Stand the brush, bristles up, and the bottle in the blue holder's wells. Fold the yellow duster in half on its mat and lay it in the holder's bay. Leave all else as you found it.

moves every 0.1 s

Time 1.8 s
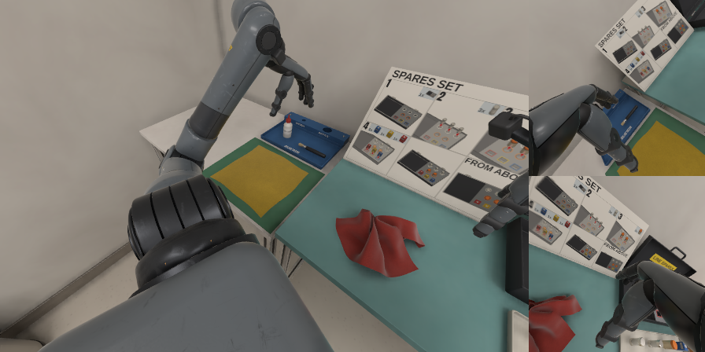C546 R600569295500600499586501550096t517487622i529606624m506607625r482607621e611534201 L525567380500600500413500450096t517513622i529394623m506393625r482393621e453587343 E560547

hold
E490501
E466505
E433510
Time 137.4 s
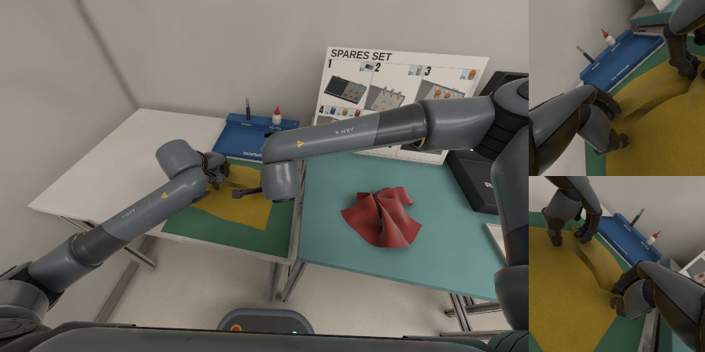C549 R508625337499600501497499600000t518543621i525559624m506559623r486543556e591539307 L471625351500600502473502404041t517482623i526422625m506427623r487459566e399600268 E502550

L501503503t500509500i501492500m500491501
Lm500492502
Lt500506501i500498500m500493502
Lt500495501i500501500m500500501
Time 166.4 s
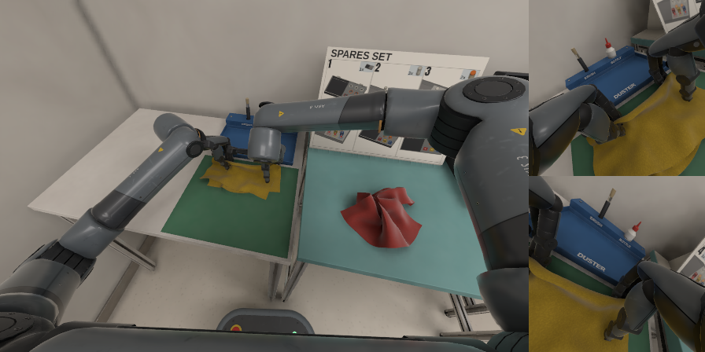C549 R510625364500600503532497595032t508498623i523543619m506550618r486543556e579541311 L476623368525596487461498408000t516464624i524449625m506452625r486458557e407601279 E502550

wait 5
R500501500
hold
R500502500
hold
hold
hold
hold
Rt504519500i501512505m500506504
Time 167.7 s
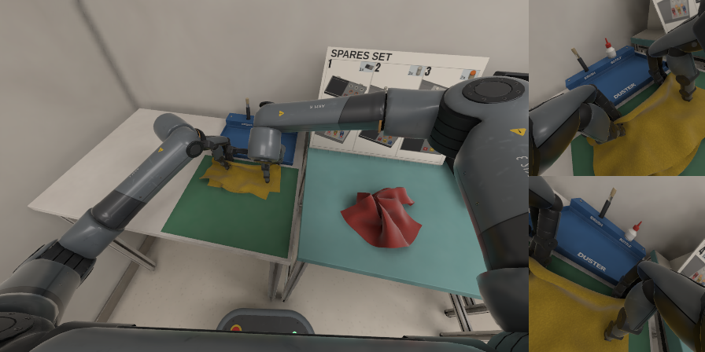C549 R510625364500600502532498595032t508498623i523544619m506550618r486543556e579542312 L476623368525596487461498408000t516464624i524449625m506452625r486458557e407601279 E502550

Rt505527500
Rt505526500i501511504m500506504
R501502501m500504503
Ri500503501
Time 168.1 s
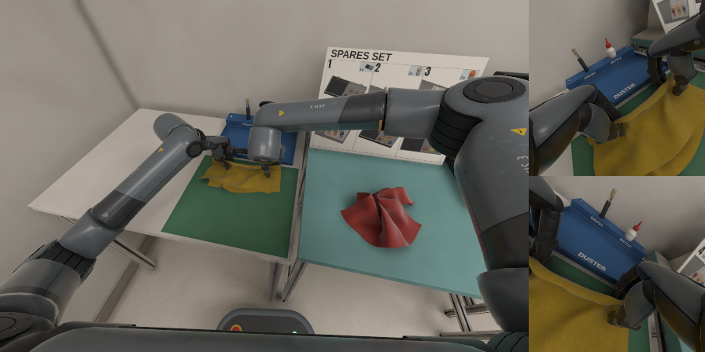C549 R510625364500600502532498595021t511520623i524557624m506557624r486543556e579541312 L476623368525596487461498408000t516464624i524449625m506452625r486458557e407601279 E502550

Ri500501501m500501501
hold
hold
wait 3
Rt505505500i499494500m500495500r500498511
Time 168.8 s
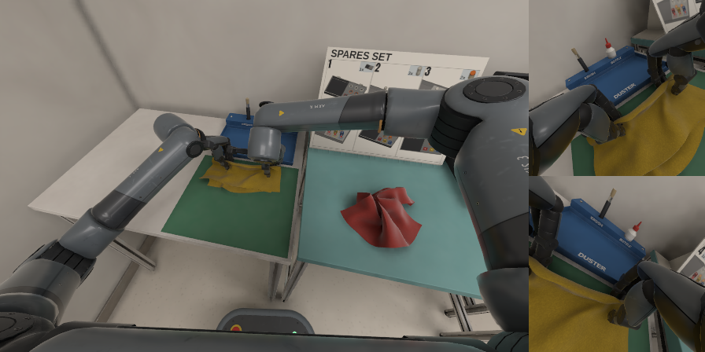C549 R510625364500600502532498595019t512522623i524557625m506558624r486542557e579541312 L476623368525596487461498408000t516464624i524449625m506452625r486458557e407601279 E502550

hold
Ri499493499m500495500r500499508
Ri499494499m500495500
Rm500495500
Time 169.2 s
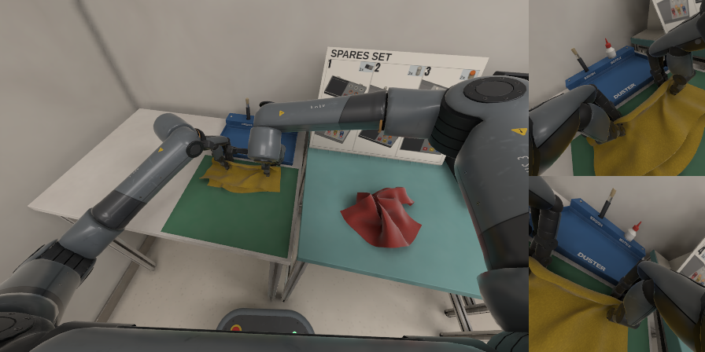C549 R510625364500600502532498595010t514524624i524549624m506551625r487541567e579541312 L476623368525596487461498408000t516464624i524449625m506452625r486458557e407601279 E502550

Rt503505500i500499500m500499500
Rt503516497i500495498m500496497r500500499
Rt504527492i499489495m500491494r500500497
Rt505532488i499486493m500487492
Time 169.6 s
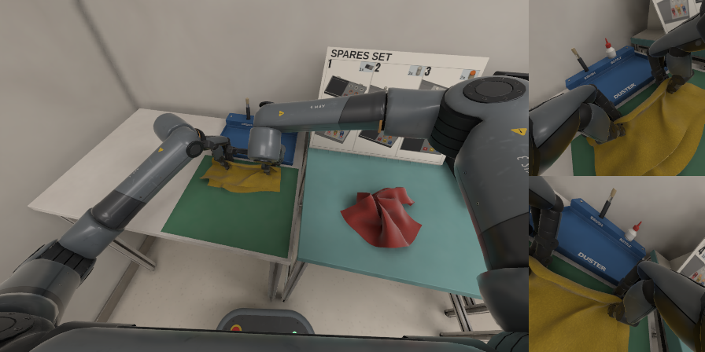C549 R510625364500600502532498595000t516530623i523546623m506548623r487541565e579541312 L476623368525596487461498408000t516464624i524449625m506452625r486458557e407601279 E502550

Rt504529489m500488493r500500497
Rr500500497
Rt504529489i499486494m500488494r500500497
Rr500500497
Rt504530489m500487493r500500497
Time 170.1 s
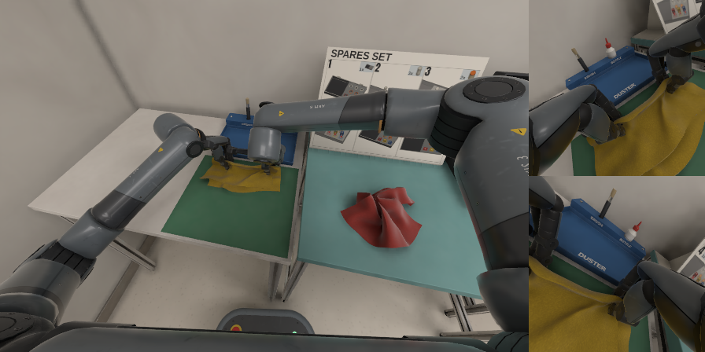C549 R510625364500600502532498595000t516530623i523546623m506546623r487541561e579541312 L476623368525596487461498408000t516464624i524449625m506452625r486458557e407601279 E502550

Rt505531488m500487493
Ri499486493r500501498
Ri500503501m500503499r500501498
Ri500505502m500506501
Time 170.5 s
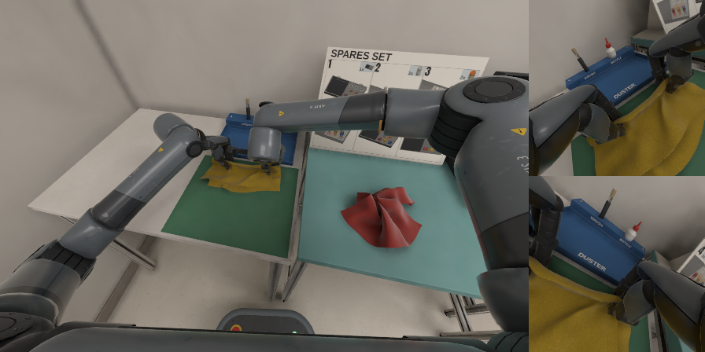C549 R510625364500600502532498595000t516532623i524548624m506547624r487542558e579541312 L476623368525596487461498408000t516464624i524449625m506452625r486458557e407601279 E502550

Rt505530488i500506501m500506500
Ri501506501m500506500
Ri501506501m500506499
Ri501506501m500506499
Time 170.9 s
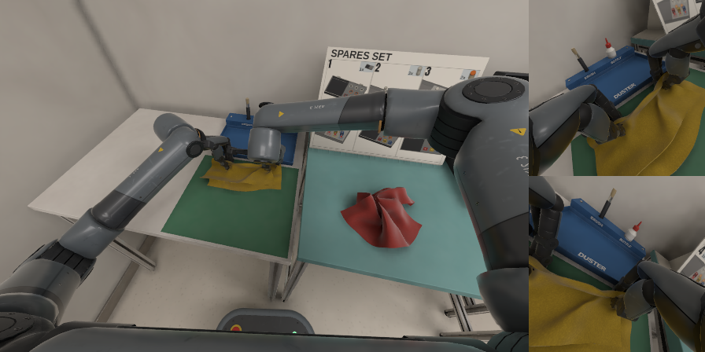C549 R510625364500600503532497595000t518545619i525561627m506560625r487542557e579541312 L476623368525596487461498408000t516464624i524449625m506452625r486458557e407601279 E502550

Ri501506501m500504499
Ri501506501m500499500
Ri501506501
Ri501506501m500496500
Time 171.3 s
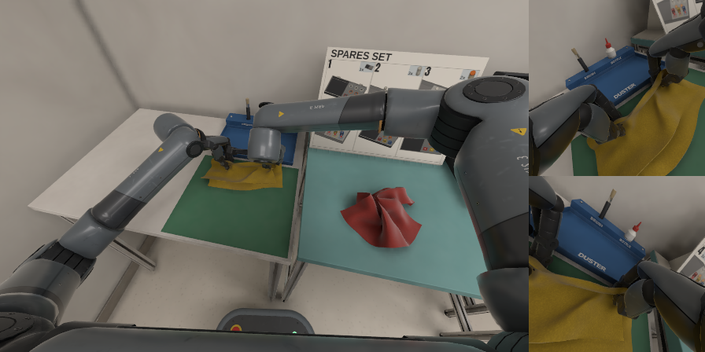C549 R510625364500600503532497595000t518553616i525567628m506563625r487542557e579541312 L476623368525596487461498408000t516464624i524449625m506452625r486458557e407601279 E502550

Ri501506500
hold
Ri501506500
hold
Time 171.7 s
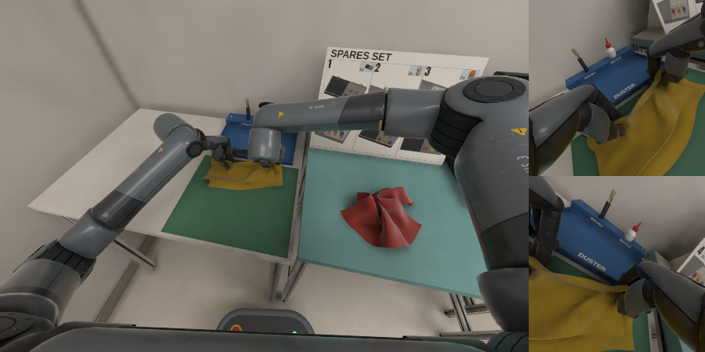C549 R510625364500600503532497595000t520556614i526570628m506563626r487542557e579541312 L476623368525596487461498408000t516464624i524449625m506452625r486458557e407601279 E502550

hold
R504503501i500504500
R507503500
R510502499
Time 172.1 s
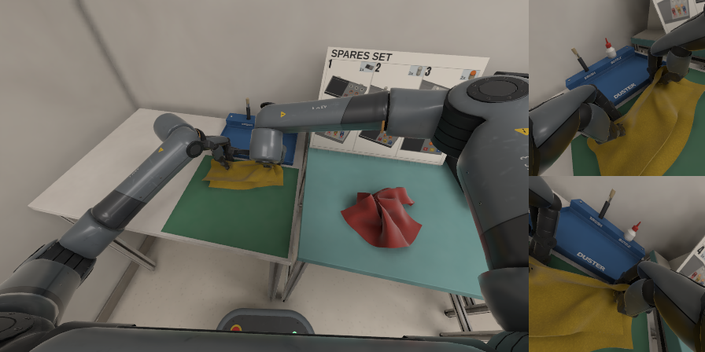C549 R511625364500600503532497595000t520557614i526573628m506563626r487542557e580541311 L476623368526596487461498408000t516464624i524449625m506452625r486458557e407601279 E502550

R512502498
R511502498
R510502497m500494498
R508502498m500491496
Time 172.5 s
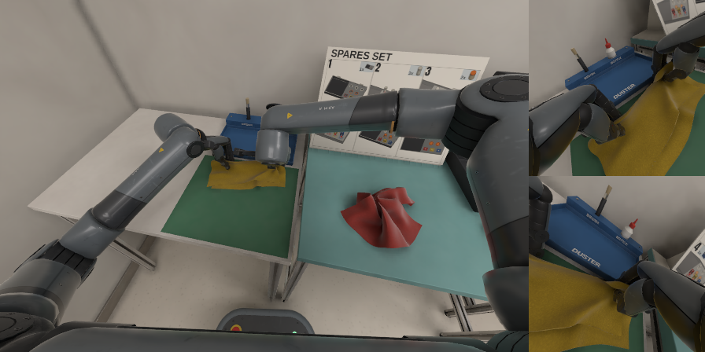C549 R514625363500600503532497595000t522558613i526576628m506563626r487542557e583540310 L476623368526596487461498408000t516464624i524448625m506452625r486458557e407601279 E502550

R506502500i500501499m500489495
Rm500493497
Ri500502499m500498499
Ri500502500m500501500
R502500500i500502500
